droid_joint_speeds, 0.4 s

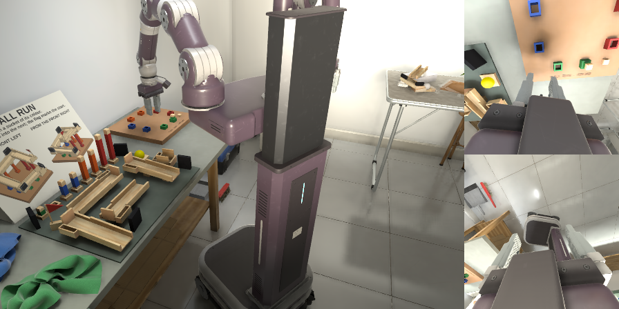R joints 83 8 28 129 0 16 -14, 89 -436 220, 0 1 -100, -93 -35 0, 94. L joints -5 45 25 77 0 32 18, 511 149 131, 1 0 -100, 23 -97 0, 34. Torso joints 727. Base. Camera -701 685 690, 67 -53 -52, -63 -78 0

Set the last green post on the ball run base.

[0.00, 0.00, 0.00, 0.00, 0.00, 0.00, 0.00, 0.00, 0.48, -0.41, 0.15, 0.43, 0.02, -0.16, -0.99, 0.64, 0.000, 0.000, 0.000, 0.000]
